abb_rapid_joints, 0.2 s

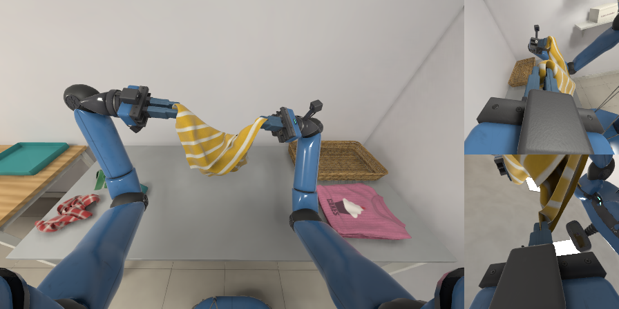R joints 6 41 99 127 -93 115, 485 -82 1384, -40 85 34, -84 -19 -51, 2. L joints 21 54 108 107 -103 -42, 501 152 1411, 1 -99 -13, -90 5 -42, 13. Torso joints 668. Base. Head 0 42. Camera 114 0 1601, 74 0 -67, 0 -100 0
T_ROB_R: MoveAbsJ [6.4,41.5,99.4,126.8,-92.5,114.9], vmax, fine, tool0;
T_ROB_R: g_MoveTo 2.0;
T_ROB_L: MoveAbsJ [20.6,54.0,108.3,107.2,-102.9,-42.4], vmax, fine, tool0;
T_ROB_L: g_MoveTo 12.7;
Set_torso [667.9];
Set_base [0.0,0.0,0.0];
Set_head [0.0,42.0];

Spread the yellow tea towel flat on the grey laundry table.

T_ROB_R: MoveAbsJ [8.6,47.8,100.9,123.1,-94.2,125.4], vmax, fine, tool0;
T_ROB_R: g_MoveTo 0.0;
T_ROB_L: MoveAbsJ [21.1,50.6,108.6,106.2,-103.8,-45.5], vmax, fine, tool0;
T_ROB_L: g_MoveTo 6.5;
Set_base [0.0,0.1,0.0];
Set_head [0.0,42.2];
